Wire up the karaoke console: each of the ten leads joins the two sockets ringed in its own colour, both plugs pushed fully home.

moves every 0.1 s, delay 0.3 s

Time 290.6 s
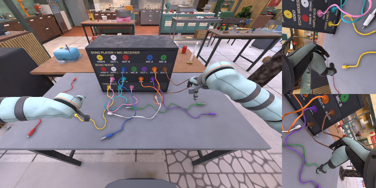C545 R570587338520598507495494600054t513493604i513583606m505536562e621569271 L421604324448585507495505400014t514479591i514442592m506463562e380541265 E500535

hold
hold
R501500500500496500500
R501500501500492500500t500496499i500506498
R502500502500491501500
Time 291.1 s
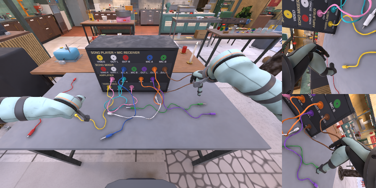C545 R570579336520598507495494600054t513493604i513583606m505536562e621563272 L421604324448585507495505400014t514479591i514442592m506463562e380541265 E500535

R502500502500491501500e500512497
R502500502500491500500
R502500502501491500500
R501500502501491500500
R502501502500491500500
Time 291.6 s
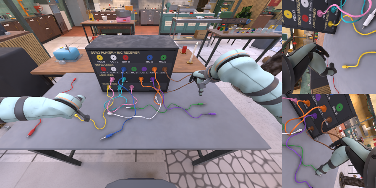C545 R570580337518598509482495598059t513490603i513586605m505536562e622567270 L421604324448585507495505400014t514479591i514442592m506463562e380541265 E500535

R502500502500491500500
R502500502500491500500
R502500502500491500500
R502500502500491500500
R501500502500491500500
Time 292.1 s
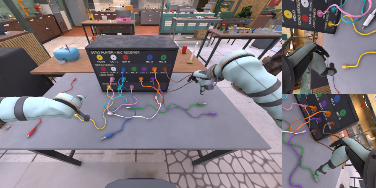C545 R571581339516598512465494594059t513489603i513586605m505536562e622571268 L421604324448585507495505400014t514479591i514442592m506463562e380541265 E500535

R501500502500491500500
R502501502500491500500
R502500502501491500500
R502500502501491500500
R502500501500491500500e495508502
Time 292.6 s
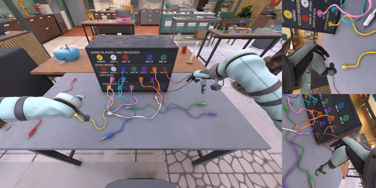C545 R572581341514598514449494586059t513489603i513586605m505536562e622573267 L421604324448585507495505400014t514479591i514442592m506463562e380541265 E500535

R502500502500491500500
R501500502500491500500
R501500502500491500500
R502500502500491500500
R502500502500491500500
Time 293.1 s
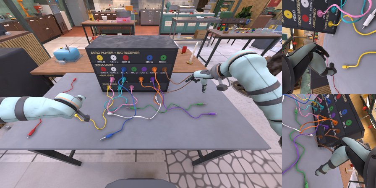C545 R573583343511598517435494576059t513489603i513586605m505536562e621577267 L421604324448585507495505400014t514479591i514442592m506463562e380541265 E500535

R502500502500491500500
R502500502500491500500
R502500502500491500500
R501500502501492500500
R501500501501493500500
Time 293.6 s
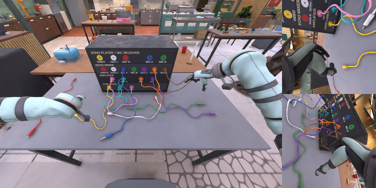C545 R574584345507598518423494563059t513489603i513586605m505536562e620578268 L421604324448585507495505400014t514479591i514442592m506463562e380541265 E500535

R501499500500495499500
hold
R500498499500500500500
hold
hold
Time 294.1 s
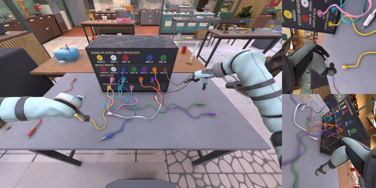C545 R575584346505598520414494551059t513489603i513586605m505536562e618578269 L421604324448585507495505400014t514479591i514442592m506463562e380541265 E500535

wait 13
Ri500503499
Rt500496499i501508497m499502508
Rt500488494i503516492m498517526
Rt499484490i504517490m498550534
Rt499484488i504516489m499569521
Rt499490491i503513490m500556506
Ri502510490m500531494
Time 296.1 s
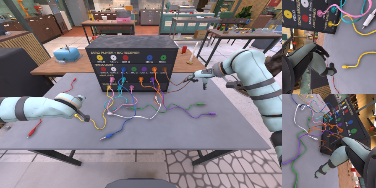C545 R575584346505598520414494551075t512482600i514596601m504542579e618578270 L421604324448585507495505400014t514479591i514442592m506463562e380541265 E500535

Ri501507492m500518491
Rt501499498i500503495m500508495
Rt501499499i500499499m500503498
hold
hold
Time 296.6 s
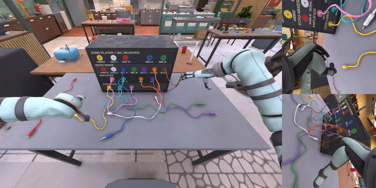C545 R575584346505598520414494551081t511469590i518611589m503610591e618578270 L421604324448585507495505400014t514479591i514442592m506463562e380541265 E500535

hold
R509498494
R518497488
R521496485
R522496485
R522496487e509500487
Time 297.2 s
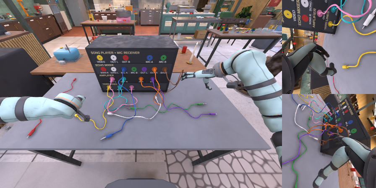C545 R577584345505598520414494551081t512469589i518610589m503611590e620578268 L421604324448585507495505400014t514479591i514442592m506463562e380541265 E500535

R518496488e507500490
R510497493
R503498497
hold
hold
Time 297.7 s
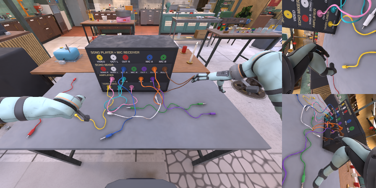C545 R588582338505598520414494551081t512469589i518610589m503611590e625577260 L421604324448585507495505400014t514479591i514442592m506463562e380541265 E500535

hold
R501499497
R502499495
R503499494
R503499494
R502500494
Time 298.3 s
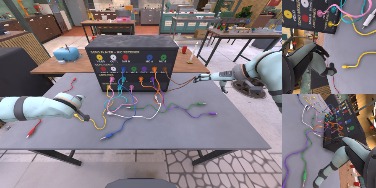C545 R589582337505598520414494551081t512469589i518610589m503611590e626577259 L421604324448585507495505400014t514479591i514442592m506463562e380541265 E500535

R502500494
R502499494
R502499494
R503500494
R503499494
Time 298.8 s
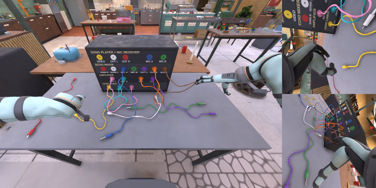C545 R590583335505598520414494551081t512469589i518610589m503611590e627577256 L421604324448585507495505400014t514479591i514442592m506463562e380541265 E500535

R502499494
R502499494
R502499494
R503500494
R503500494
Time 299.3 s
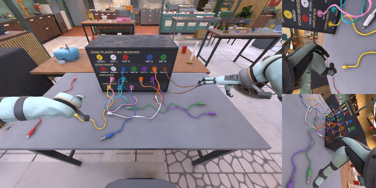C545 R592583332505598520414494551081t512469589i518610589m503611590e629577253 L421604324448585507495505400014t514479591i514442592m506463562e380541265 E500535

R502499494
R502499494
R503499494
R503500494
R502500494
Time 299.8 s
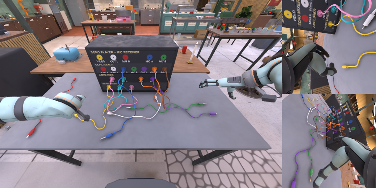C545 R593584329505598520414494551081t512469589i518610589m503611590e630577250 L421604324448585507495505400014t514479591i514442592m506463562e380541265 E500535

R502499494
R502499494
R502499494
R503499495
R502500495
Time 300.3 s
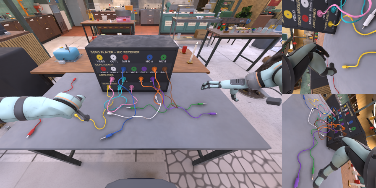C545 R595584326505598520414494551081t512469589i518610589m503611590e631578247 L421604324448585507495505400014t514479591i514442592m506463562e380541265 E500535

hold
hold
R500498499
hold
hold
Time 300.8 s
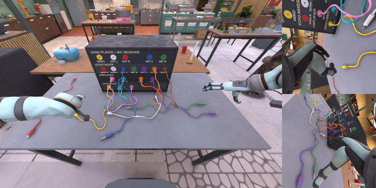C545 R596585324505598520414494551081t512469589i518610589m503611590e631578245 L421604324448585507495505400014t514479591i514442592m506463562e380541265 E500535

hold
hold
hold
Rt500501501i499499502m500498502
Rt501505506i498493507m500479507
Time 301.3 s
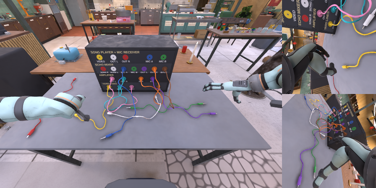C545 R596585324505598520414494551081t512469589i518610589m503611590e632578245 L421604324448585507495505400014t514479591i514442592m506463562e380541265 E500535

Rt503512510i496486511m500445499
Rt501517512i496482512m501434481
Rt502516509i497485508m502449467
Rt500511505m502476473
Rt499505502
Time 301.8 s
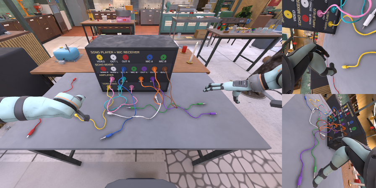C545 R596585324505598520414494551081t513473594i516604595m503588597e632578245 L421604324448585507495505400014t514479591i514442592m506463562e380541265 E500535

Rt498502501i500499501m500498495
Rm500499497
hold
Rt500501501i500495502 Lt500499500i500501500
R498498499501503499500t500507501i500489498 L505499498500501500500t500495500i500505500
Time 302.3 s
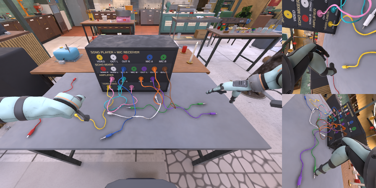C545 R596585324505598520414494551062t513489603i513590603m505537565e632578245 L421604324448585507495505400014t514479591i514442592m506463562e380541265 E500535

R497498499501508497500t500510499i500489496 L513500496500503500500
R496498498502512496500t500513495i500489491e500501498 L521502494500505500500t501496500i501505500
R494498498503514496500t500509494i500489488 L528503493500507500500i501505500
R493498498503516495500i500489491 L532504492500508500500i501505500
R493498498503516495500t498500492i501490495 L533504492500508500500t500499500i500505500
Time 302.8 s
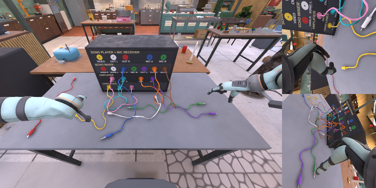C545 R596585324508598520417495556052t512494604i513579603m505537563e632577244 L424604324448585508493505400009t514475591i515446592m506463562e381542267 E500535

R494498498503516495500i501491498 L532507495500508500500t500498500
R494498498503516495500t499500488i501495500 L531510500500507500500t500497500
R493497498503515495500t499506492i500495500e500490507 L526515507500505500500t500496500
R493497498503515495500t500510495i500497500 L521519514500503500500t500500499
R493498499503516495500t501510497 L515521518t500498498i501503498m500500499
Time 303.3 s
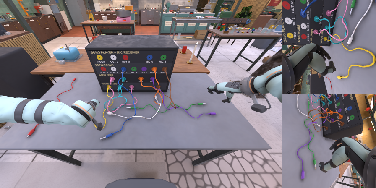C545 R593585324523595520437499578030t514507599i514563592m505537563e633574243 L441607321449585515479505402003t515473591i515452592m506463562e388547278 E500535

R493498499503516495500t501506499 L511521519501501499500t500498500i500500499m499500500e515514512
R493498498503516495500 L508517516t500497499i500503499m500500499
R494498498503516495500t500502500 L505512512t501494498i501505498m500500497
R494497498503516495500t500503500 L503506506t500499500i500499501m500501500
R493497498503516495500t500500499i500498500m500500499 Lm500500501
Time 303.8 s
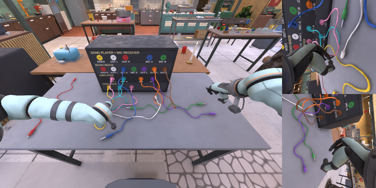C545 R590584324539591516463499593018t514517591i514558592m505537563e633567247 L452618329450584518474505404000t515470590i516454591m505463562e398555287 E500535

R494497499503513495500t500504498i501494498m500500498 L500499499
R495498499503510496500t500501500i500499500m500500499
R497498499502507498500i500502500
Rm500500501
hold
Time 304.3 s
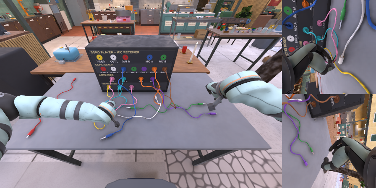C545 R588584323551586508491496600014t514520590i514556591m505537562e629562258 L454622332450585519474506404000t515467590i516454592m505463562e401558289 E500535

hold
hold
L499505499499502496500
L499510499497503492500t499503501i499497500
L499511499497503491500t500509501i499491500
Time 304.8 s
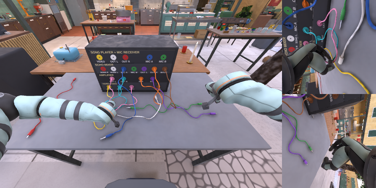C545 R587583323553585506497494600014t514521591i514558591m505537562e628561261 L454622332450585519473506404000t515468590i516453592m505463562e400558289 E500535

L499510499498503492500t499511501i498489500
L499506499499502495500i499492500
Lt499505500
hold
hold
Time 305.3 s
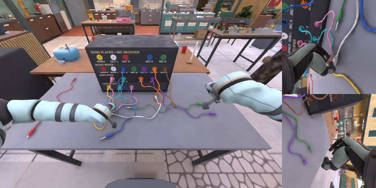C545 R587583323553585506497494600014t514521591i514558591m505537562e628561261 L454627332462591517469505405010t514476591i514445592m505463562e396559285 E500535

hold
L500500499
L500507499
L500513499
L500510499
L499503499
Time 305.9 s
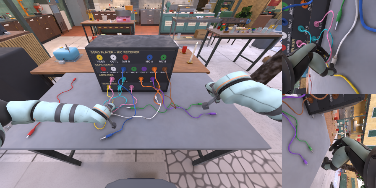C545 R587583323553585506497494600014t514521591i514558591m505537562e628561261 L454629332463591517469505405014t514479591i514442592m505463562e396560285 E500535

hold
Lt501497500i501503500
Lt501495500i501505500
Li501505500
Li500505500
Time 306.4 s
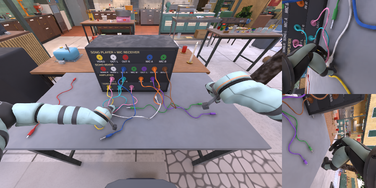C545 R587583323553585506497494600014t514521591i514558591m505537562e628561261 L454632332463591517469505405014t514479591i514443592m505463562e396563285 E500535

Li500505500
Lt500498500i500505500
Lt500499500i501505500
Lt500499499i500503499
Lt501495497i501506497m500500498
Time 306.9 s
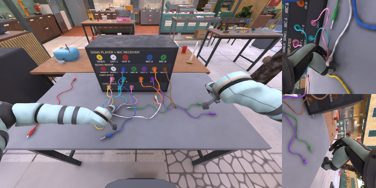C545 R587583323553585506497494600014t514521591i514558591m505537562e628561261 L454632332463591517469505405005t515474591i515450592m505463562e396563285 E500535

Lt501491496i502509495m500500497
Lt501491496
Lm500500497
hold
Lm500500497
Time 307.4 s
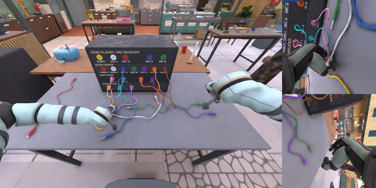C545 R587583323553585506497494600014t514521591i514558591m505537562e628561261 L454632332463591517469505405004t515474590i516452592m506463560e396563285 E500535

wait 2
Lm500500498
Lm500500498
Lt501495498i500505497m500501500
Lt500500499i499498499m500501505
Lt500504501i498492500m500499506
Lt500504501i498491500m500500505
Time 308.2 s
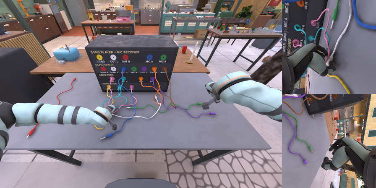C545 R587583323553585506497494600014t514521591i514558591m505537562e628561261 L454632332463591517469505405003t514473590i517452592m506463555e396563285 E500535

Lt500504501i498492500m500500504
Lt500502500i499497500
hold
Li500501500
L500500499t500499500
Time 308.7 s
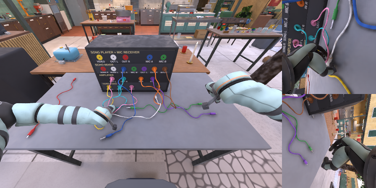C545 R587583323553585506497494600014t514521591i514558591m505537562e628561261 L454632332463591517469505405012t514478591i514443592m506464562e396563285 E500535

L500501499t500497500i500503500
Lt500495500i500505500
Li501505500
Li501505500
Li501505500
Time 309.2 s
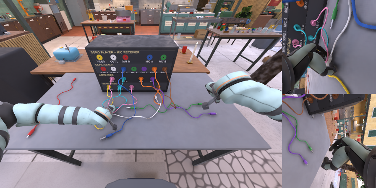C545 R587583323553585506497494600014t514521591i514558591m505537562e628561261 L454633332463591517469505405010t514477591i514444592m506464562e396563285 E500535

Lt501499500i501505500
Lt500501499i500502499
Lt501497498i501505497m500500498
Lt501493497i501508496m500500497
Lt501494498i501506497
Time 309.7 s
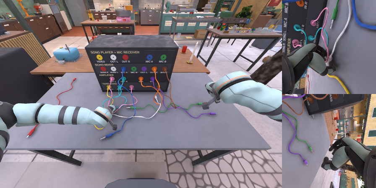C545 R587583323553585506497494600014t514521591i514558591m505537562e628561261 L454633332463591517469505405004t514474591i516450592m506464562e396563285 E500535

Lt500497499i500503499m500500497
Lm500500497
hold
Li501504499m500500497
hold
